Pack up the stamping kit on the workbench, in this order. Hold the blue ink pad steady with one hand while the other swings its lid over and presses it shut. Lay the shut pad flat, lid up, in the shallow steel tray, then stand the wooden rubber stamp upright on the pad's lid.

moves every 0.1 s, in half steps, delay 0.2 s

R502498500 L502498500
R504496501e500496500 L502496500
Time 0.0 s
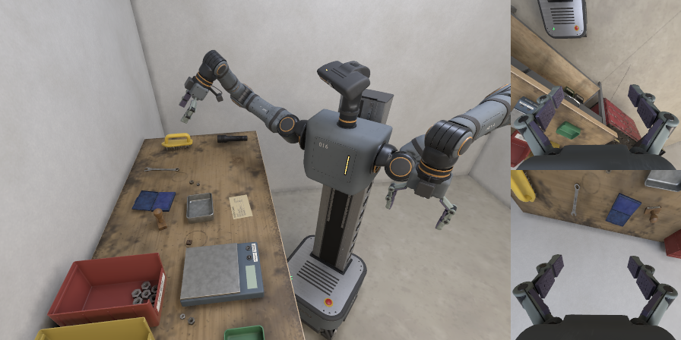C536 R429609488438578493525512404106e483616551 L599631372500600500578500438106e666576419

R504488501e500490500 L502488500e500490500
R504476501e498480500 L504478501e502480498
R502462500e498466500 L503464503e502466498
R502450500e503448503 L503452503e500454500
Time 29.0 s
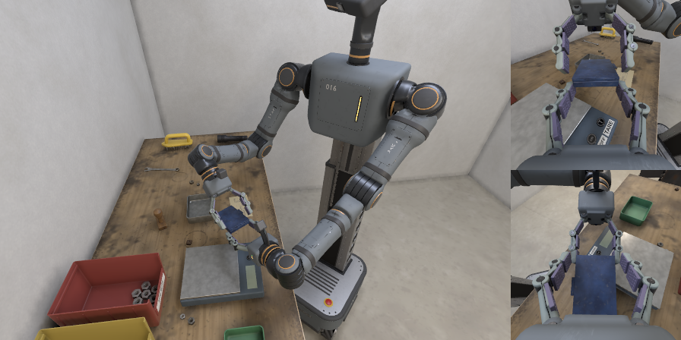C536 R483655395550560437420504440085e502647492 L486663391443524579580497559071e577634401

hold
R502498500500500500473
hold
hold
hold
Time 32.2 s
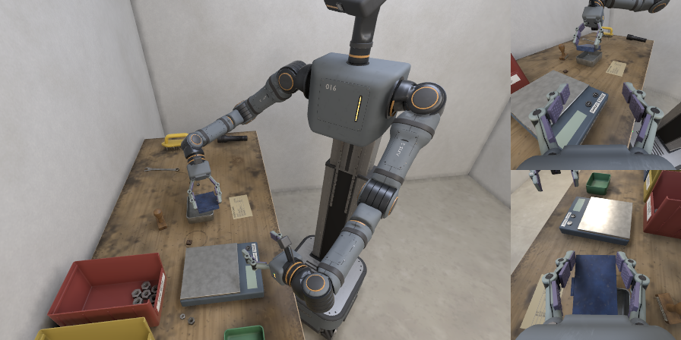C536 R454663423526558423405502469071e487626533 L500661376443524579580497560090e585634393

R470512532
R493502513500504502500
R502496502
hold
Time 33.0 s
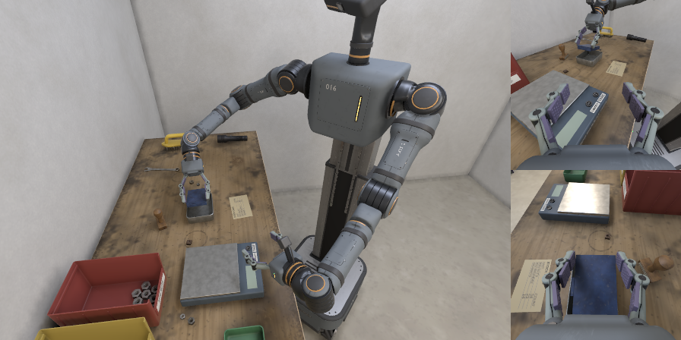C536 R442668434515558420402501482071e484615542 L500661376443524578580497560090e585634393

R512540494498500500500
R507544497
R504538501
R504528501
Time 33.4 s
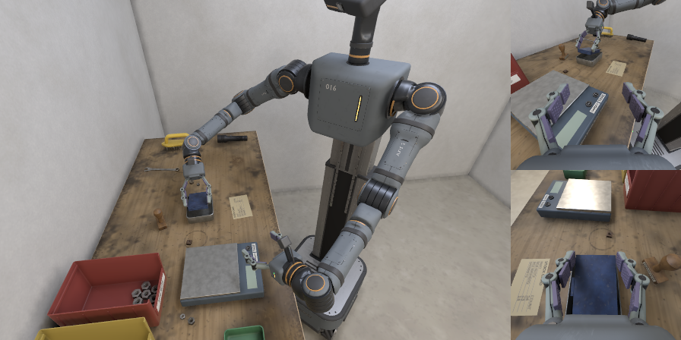C536 R443672433516557420402501482071e486620540 L500661376443524578580497560090e585634393

R503516503
R504508501
hold
hold
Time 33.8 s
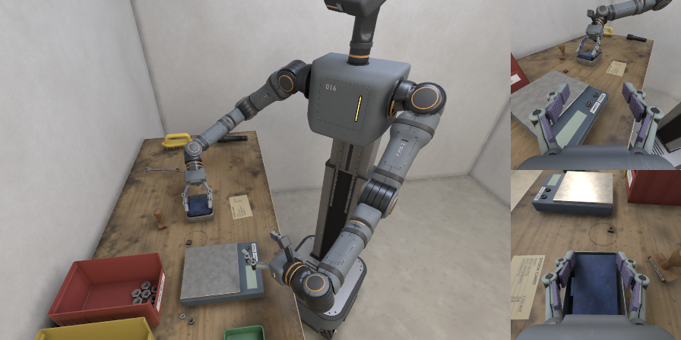C536 R444678433516557419402501482071e489626537 L500661376443524578580497560090e585634393

hold
R504498501500500500510
R503498503500500500509
hold
hold
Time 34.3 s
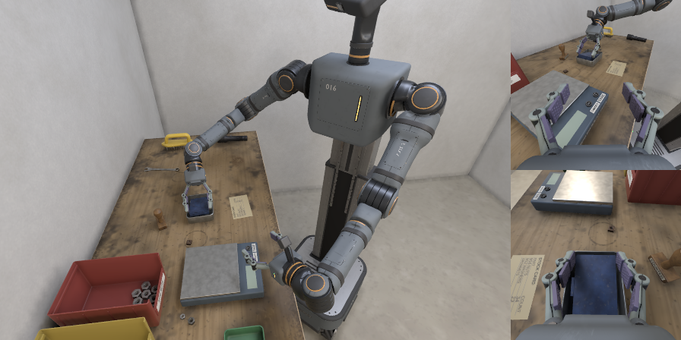C536 R444678433516557419402501482072e489626537 L500661376443524578580497560090e585634393

R502496500
R502488500
R502474500
R498454502
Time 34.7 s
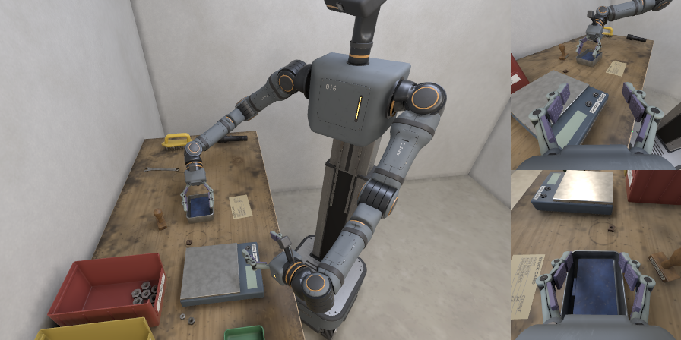C536 R444678434516557419402501482081e489626537 L500661376443524578580497560090e585634393

R487440503502500502493
R459434507503500503500
R432436511506500501486
R407446514506502501500
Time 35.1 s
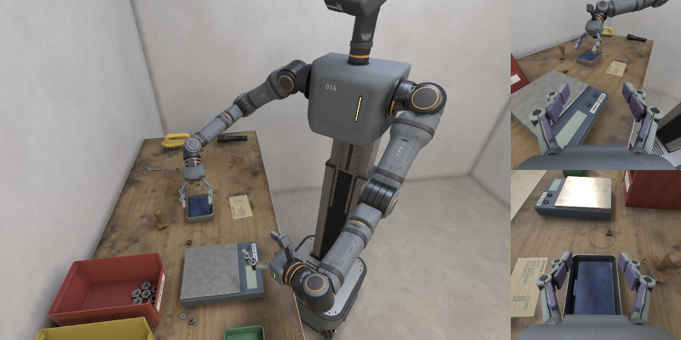C536 R443674433515557420402501482081e486621539 L500661376443524579580497560090e585634393

R396460516506502501489
R392478515505502503500
R394494515507502504500
R402512515
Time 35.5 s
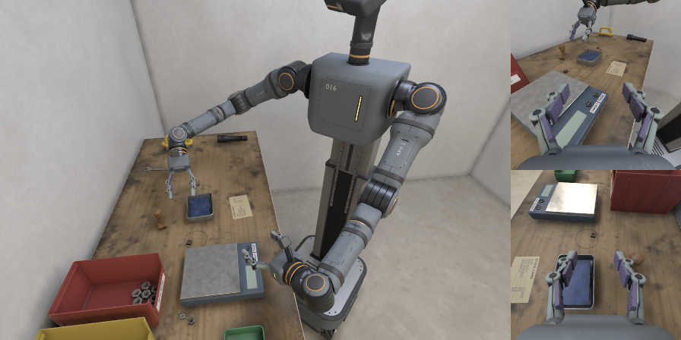C536 R428663436514561422402501482062e481619534 L500661376443524578580497560090e585634393

R417522512506502501500
R449520507
R477510501504502501500
hold
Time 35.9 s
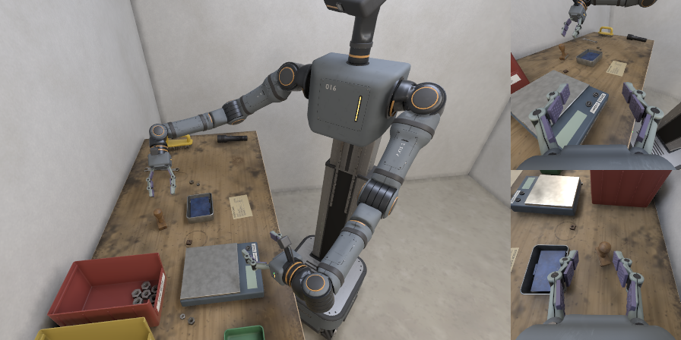C536 R410663439514563423401500483062e476622517 L500661376443524578580497560090e585634393

hold
hold
R502512490502500502497
R501526478502500502494
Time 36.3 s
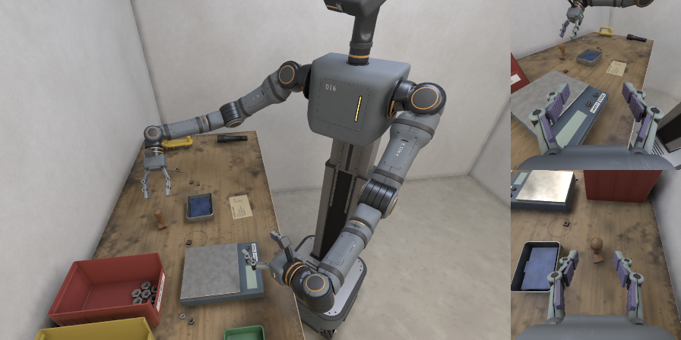C536 R406665439513564424401501483062e474622513 L500661376443524578580497560090e585634393

R504536464
R505538458500502502496
R509536459
R511532461
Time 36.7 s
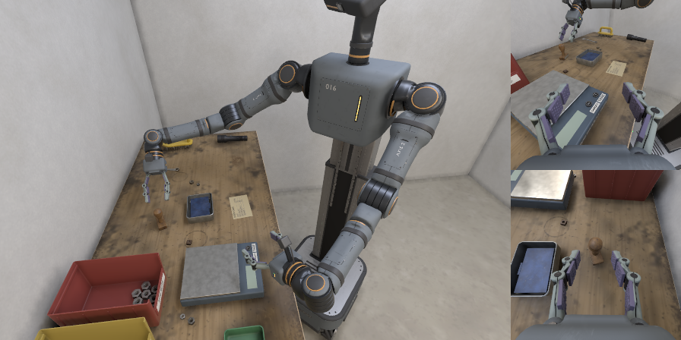C536 R406668436513565425401500483056e474623509 L500661376443524578580497560090e585634393

R508522471
R507514479
hold
R505500495
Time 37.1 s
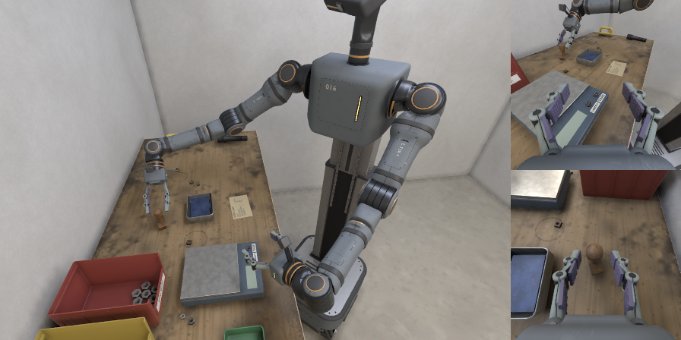C536 R407675428512564424401499484053e475625502 L500661376443524578580497560090e585634393

hold
hold
hold
R504496501500500500469
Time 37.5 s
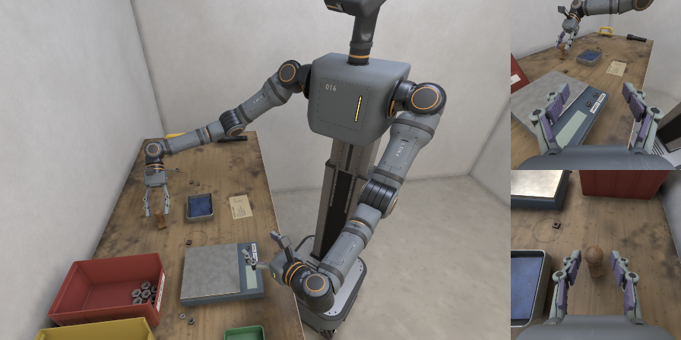C536 R407676427512565425401499484053e475625500 L500661376443524578580497560090e585634393

hold
hold
hold
hold
hold
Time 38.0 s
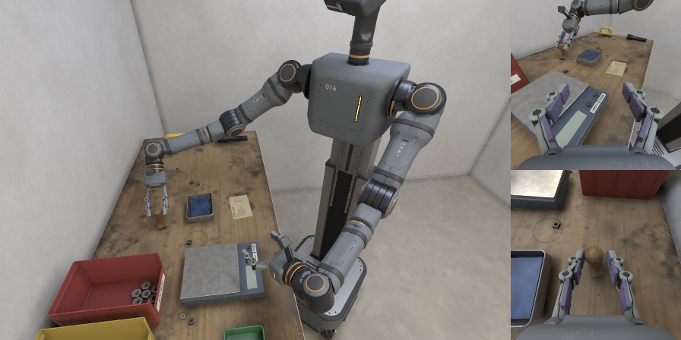C536 R407676427512565425401499484040e475625500 L500661376443524578580497560090e585634393

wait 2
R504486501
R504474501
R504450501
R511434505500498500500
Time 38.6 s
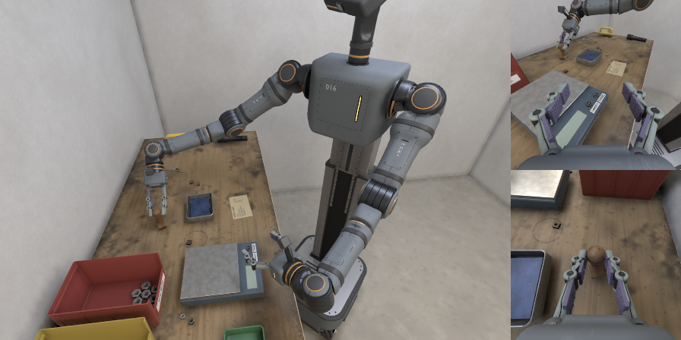C536 R407676427512565425401500484030e475625500 L500661376443524578580497560090e585634393

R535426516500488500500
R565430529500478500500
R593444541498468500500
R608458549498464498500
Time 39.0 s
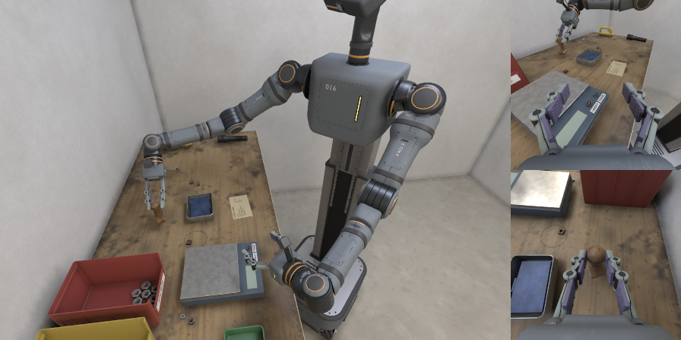C536 R408668427512565425401499484031e475625506 L500661376443524579580497560090e585634393

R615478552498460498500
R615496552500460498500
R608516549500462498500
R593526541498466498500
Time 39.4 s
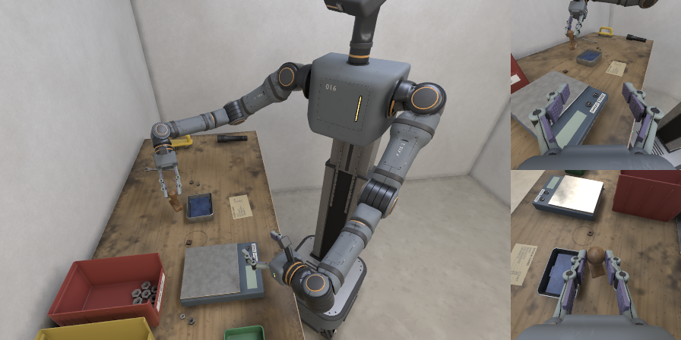C536 R425659435527565429407499464032e478622522 L501661376443524579580497559090e585634393

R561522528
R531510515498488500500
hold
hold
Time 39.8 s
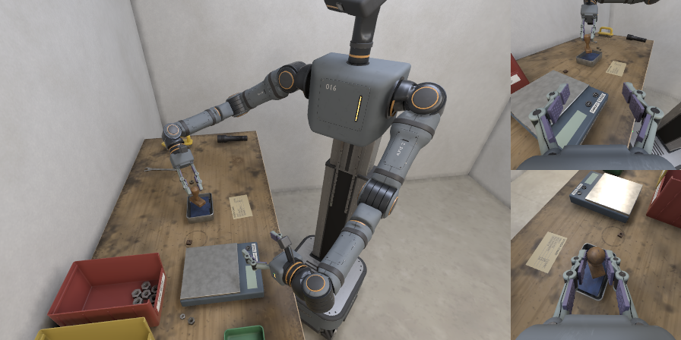C536 R441663442541564435416500447031e480619532 L501661376443524579580497560090e585634393

hold
R497512505
R492526510
R492538510
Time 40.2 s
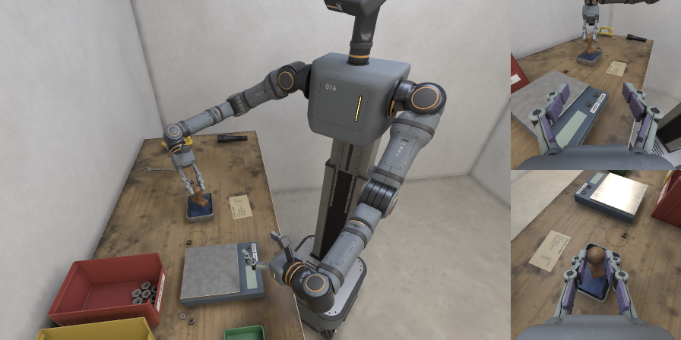C536 R442663443542564436416499445030e480619533 L500661376443524578580497560090e585634393

R497538505
R502530500
R504518501
R504508501
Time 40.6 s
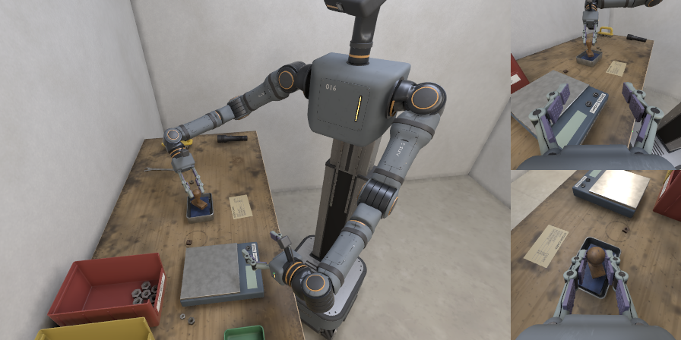C536 R440669444542564436417499445030e481622530 L500661376443524578580497560090e585634393

hold
hold
hold
R502504500504502501528
